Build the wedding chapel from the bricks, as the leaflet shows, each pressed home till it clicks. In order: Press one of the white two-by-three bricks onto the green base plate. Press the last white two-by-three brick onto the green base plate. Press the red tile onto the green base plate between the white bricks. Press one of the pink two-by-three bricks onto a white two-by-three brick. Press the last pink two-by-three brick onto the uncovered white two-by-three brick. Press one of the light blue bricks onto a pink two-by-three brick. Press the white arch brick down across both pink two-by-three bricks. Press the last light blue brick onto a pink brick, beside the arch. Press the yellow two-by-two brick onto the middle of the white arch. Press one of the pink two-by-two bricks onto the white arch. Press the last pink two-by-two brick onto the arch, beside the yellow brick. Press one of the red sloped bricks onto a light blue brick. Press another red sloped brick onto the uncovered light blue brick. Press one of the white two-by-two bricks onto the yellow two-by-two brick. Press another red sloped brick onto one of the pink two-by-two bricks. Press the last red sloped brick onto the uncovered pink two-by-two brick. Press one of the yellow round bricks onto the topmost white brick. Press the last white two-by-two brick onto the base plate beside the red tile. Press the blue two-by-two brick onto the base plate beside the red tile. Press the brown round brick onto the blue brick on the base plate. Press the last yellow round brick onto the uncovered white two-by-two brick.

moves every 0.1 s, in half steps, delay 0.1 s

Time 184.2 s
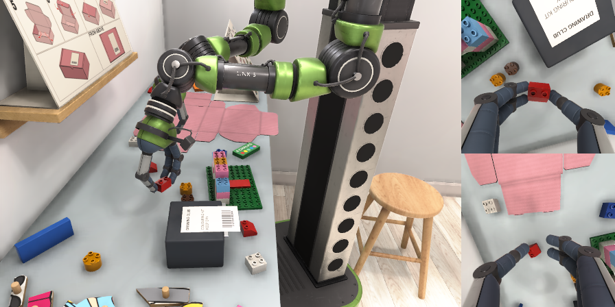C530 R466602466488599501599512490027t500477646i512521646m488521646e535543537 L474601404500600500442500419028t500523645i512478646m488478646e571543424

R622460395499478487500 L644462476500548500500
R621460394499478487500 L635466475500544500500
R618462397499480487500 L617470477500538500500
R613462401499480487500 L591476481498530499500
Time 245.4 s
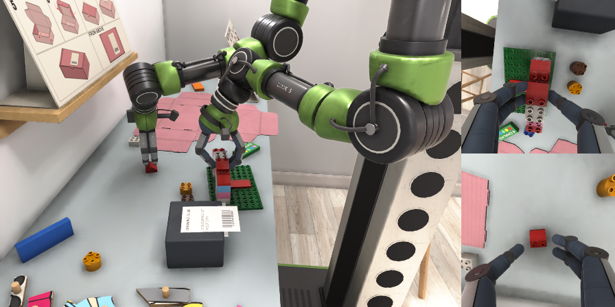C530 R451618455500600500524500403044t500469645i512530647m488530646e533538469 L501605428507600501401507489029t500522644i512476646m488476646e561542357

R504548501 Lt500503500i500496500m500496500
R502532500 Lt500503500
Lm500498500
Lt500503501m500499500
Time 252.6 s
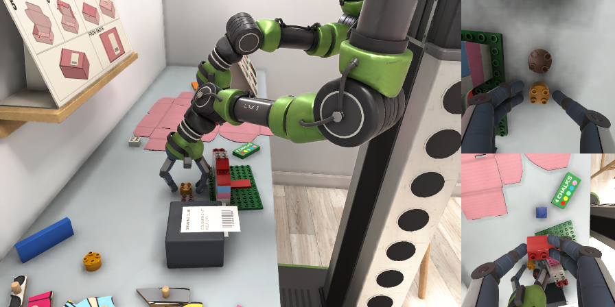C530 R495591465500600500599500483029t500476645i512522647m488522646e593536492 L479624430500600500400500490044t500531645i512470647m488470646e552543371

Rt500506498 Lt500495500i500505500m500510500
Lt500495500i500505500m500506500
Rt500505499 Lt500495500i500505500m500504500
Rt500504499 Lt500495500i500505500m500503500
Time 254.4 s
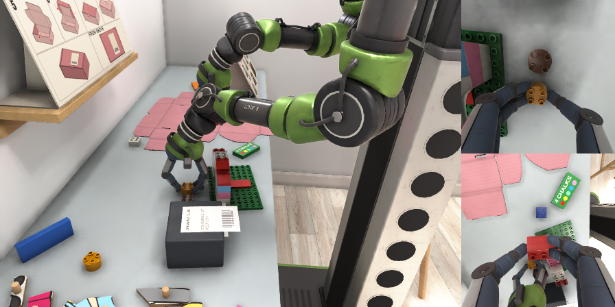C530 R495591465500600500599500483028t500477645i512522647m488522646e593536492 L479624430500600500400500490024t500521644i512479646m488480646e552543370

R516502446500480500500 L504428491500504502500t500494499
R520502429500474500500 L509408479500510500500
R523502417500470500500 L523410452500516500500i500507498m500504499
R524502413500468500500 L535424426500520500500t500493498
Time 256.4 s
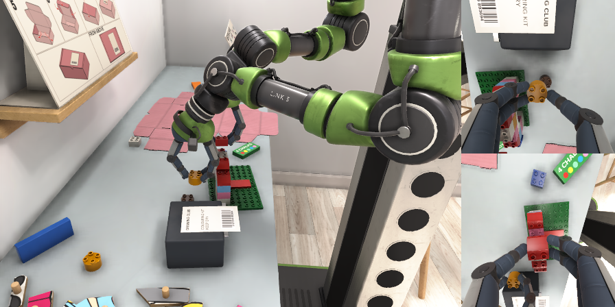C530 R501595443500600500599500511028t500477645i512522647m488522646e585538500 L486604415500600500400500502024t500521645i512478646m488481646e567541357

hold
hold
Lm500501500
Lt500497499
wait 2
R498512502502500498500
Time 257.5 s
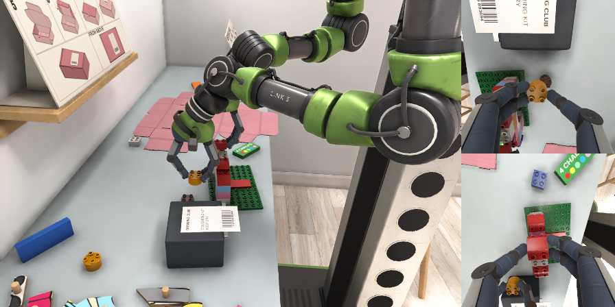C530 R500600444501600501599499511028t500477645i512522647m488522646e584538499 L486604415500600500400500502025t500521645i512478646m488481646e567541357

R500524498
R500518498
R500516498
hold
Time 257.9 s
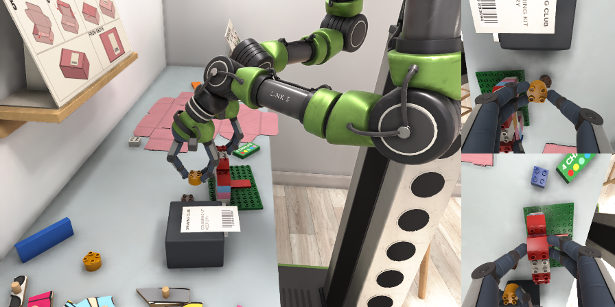C530 R500603443500600502599499511028t500477645i512522647m488522646e583538499 L486604415500600500400500502025t500521645i512478646m488481646e567541357

R502506500
hold
Rt500511496i500491497m500492498
Rt500521492i500484494m500485496
Rt500528487i500478491m500479493
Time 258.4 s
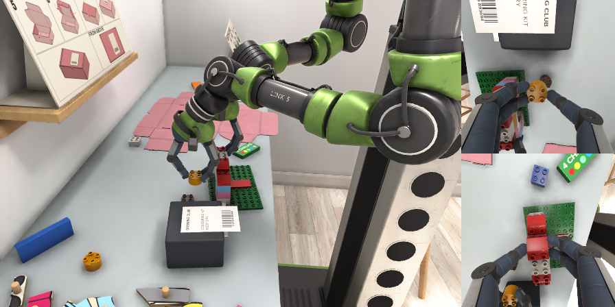C530 R500603443500600502599499511027t500477645i512521646m488521646e583538499 L486604415500600500400500502025t500521645i512478646m488481646e567541357

Ri500478491
R502506500500500498500m500479493
R502512500
R502518500501500496500
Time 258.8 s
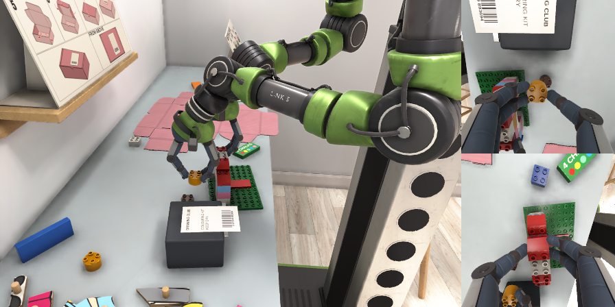C530 R500604443501600502599499511025t500479644i512521646m488521646e583538498 L486604415500600500400500502025t500521645i512478646m488481646e567541357

R502524500501500494500
R502528500501500494500
R502530500502500492500
R502528500i500478492m500478492
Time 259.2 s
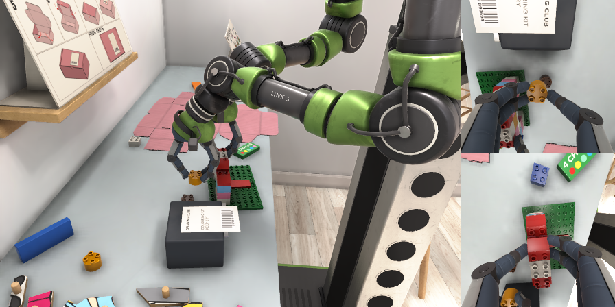C530 R500605443503600502599497512025t500480643i512521646m488522646e582539497 L486604415500600500400500502025t500521645i512478646m488481646e567541357

R504520501
R503512503
R503504503
R504500501
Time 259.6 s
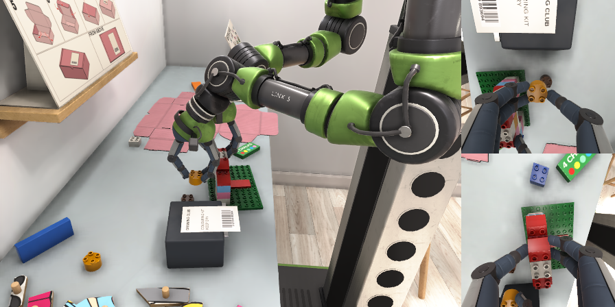C530 R499605443505600503599495512025t500480643i512522646m488522646e582539496 L486604415500600500400500502025t500521645i512478646m488481646e567541357

hold
hold
R504502501
hold
hold
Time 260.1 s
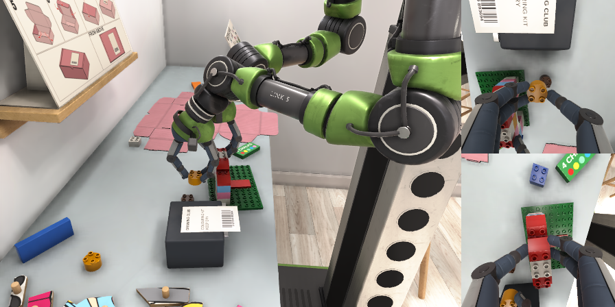C530 R500605443505600503599494512025t500480643i512522646m488522646e582539496 L486604415500600500400500502025t500521645i512478646m488481646e567541357

Rt500513496i500488497m500488497
Rt500500499i500499500m500499500
Rt500499500i500501500m500501500
Rt500498500i500503500m500503500
Rt500497500i500504500m500504500
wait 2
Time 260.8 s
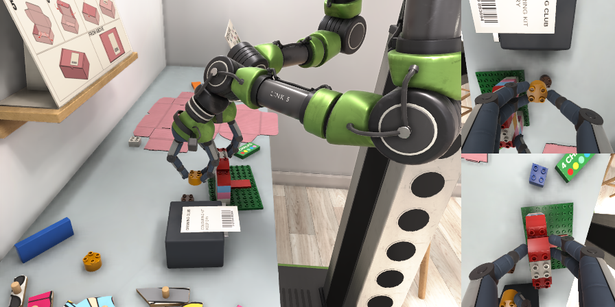C530 R500605443505600503599494511033t500476643i512526646m488526646e582539496 L486604415500600500400500502025t500521645i512478646m488481646e567541357

Rt500498501i500502500m500502500
R502488500498500502500t500496502i500503500m500503500
R502468500497500503500t500495502
R492446508496508509500
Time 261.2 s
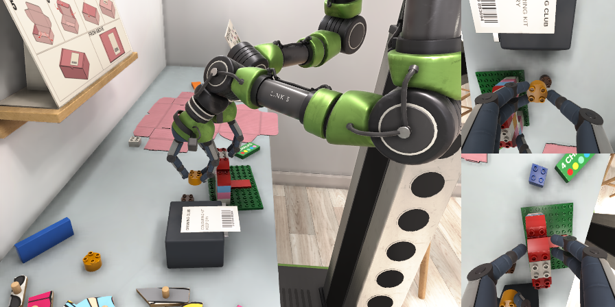C530 R500604443505600502599495511040t500472645i512529646m488529646e582539497 L486604415500600500400500502025t500521645i512478646m488481646e567541357

R475426519496524518500
R453432536495546523500t500498500
R431454550496564528500
R411486564494578527500 L505490503500504500500
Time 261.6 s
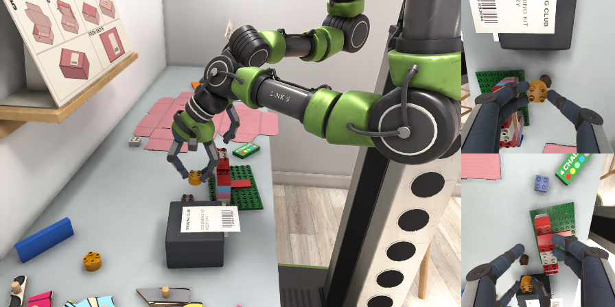C530 R494593448494600499599506492043t500469645i512530646m488530646e584538497 L486604415500600500400500502025t500521645i512478646m488481646e567541357

R399510575492586525500 L510474510500510500500
R391526584488588524500 L522454528500512500500
R385536591487588522500 L537434552500506500500
R382542594485588521500 L552428576500492500500
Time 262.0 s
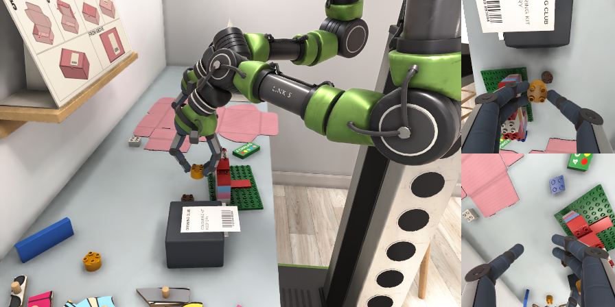C530 R476596460481598499583515447044t500469645i512530646m488530646e579541489 L489598418500600500400500507025t500521645i512479646m488481646e567541356

R382544596481588520500 L563428592500478500500
R382546596479588522500 L561438590500470500500t500492498i500509497m500503499
R382546596477588521500 L554452578500470500500t500485495i500514495m500509497
R384546594475586521500 L539472554500476500500t500478491i500520492m500515495
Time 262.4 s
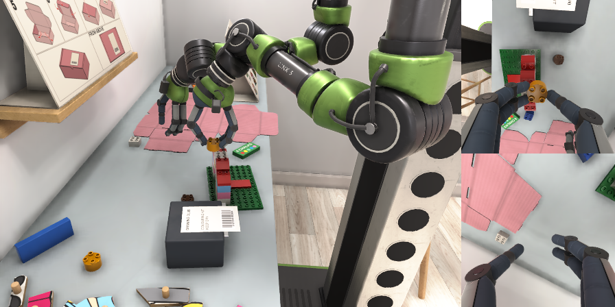C530 R457604475470595500547514413044t500469645i512530646m488530646e565543481 L498588432499600500400499494023t500520645i512479646m488481646e559542359

R389542591473582518500 L522494530
R404536580476572517500 L509510512500494498500i500521492
R424528565480558514500 L505514503t500480492
R449522544488540509500 L504514501t500481492i500520492
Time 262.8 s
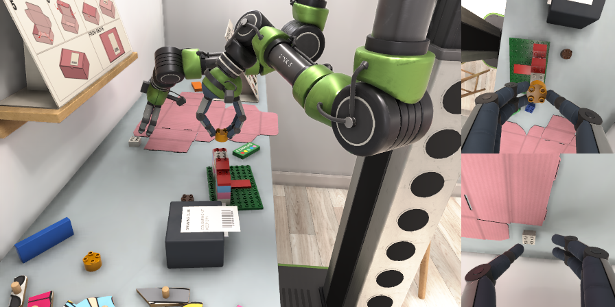C530 R440610489461592500506503400044t500469645i512530646m488530646e547542478 L500588436500600500401500488022t500519644i512479646m488482645e557543362

R472522522 L502510498
R490520508 Li500519493m500513496
R498518502
R502512500 Lt500481493
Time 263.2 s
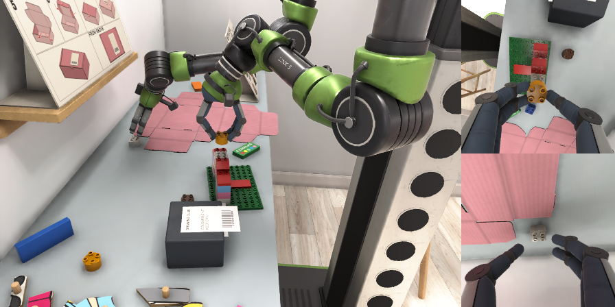C530 R436613492459591502497500400044t500469645i512530646m488530646e542541478 L501589436500600500401500488022t500519644i512479646m488482646e557543362

R502508500 Lt500482493
R502504500
hold
hold
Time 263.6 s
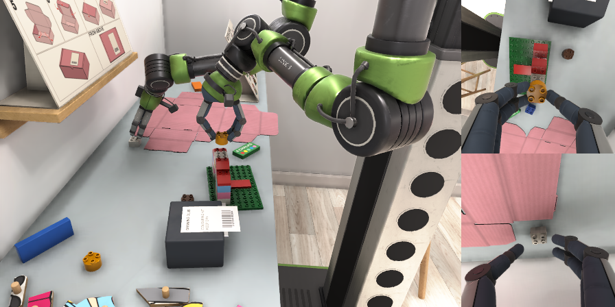C530 R436615492459591502497500400044t500469645i512530646m488530646e542541478 L501589436500600500401500488022t500520644i512479646m488482646e557543362

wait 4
L500512500497502497500
L500524500495504493500
L500534500495504493500
L500534500
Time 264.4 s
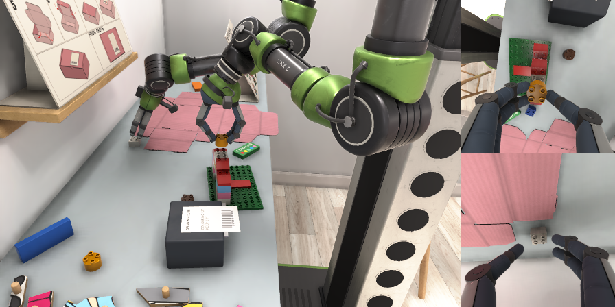C530 R436615492459591502497500400044t500469645i512530646m488530646e542541478 L500592436503600498401503490022t500520644i512479646m488482646e556543363

L502530500
L502524500
L502520498
L502520498
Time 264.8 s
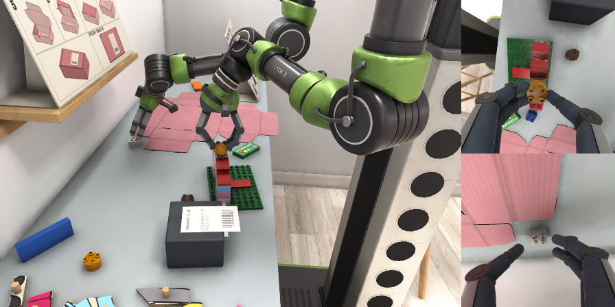C530 R436615492459591502497500400044t500469645i512530646m488530646e542541478 L500597436504600497401504490022t500520644i512479646m488482646e556543363

L502522500
L502524500
L502530498
L502530498
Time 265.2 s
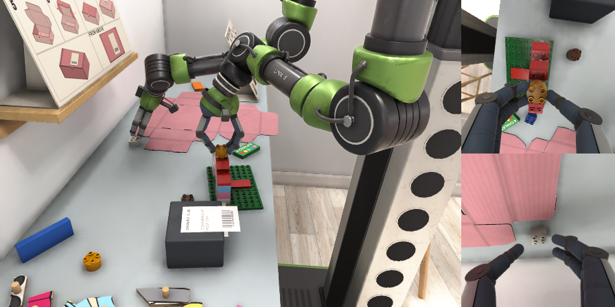C530 R437615492459591502497500400044t500469645i512530646m488530646e542541478 L500598436503600498401503490021t500519644i512479646m488482645e556543363

L502524498t500481492i500517495m500513495
L502514498t500480492i500518495m500515495
L502506498t500478490i500520494m500516494
R500500500 L502500498t500476489i500521493m500518493
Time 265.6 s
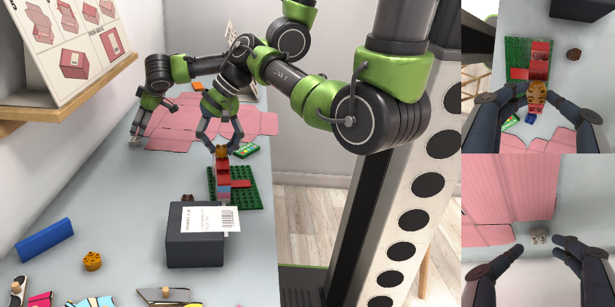C530 R437615492459591502497500400044t500469645i512530646m488530646e541541478 L500599436504600498401503490021t500519644i512479645m488482645e556543363

Li500522493
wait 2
Lt500482493i500517495m500514496
Lt500494498i500506499m500505499
Lt500501500i500499500m500499500
Lt500502500i500498500m500498500
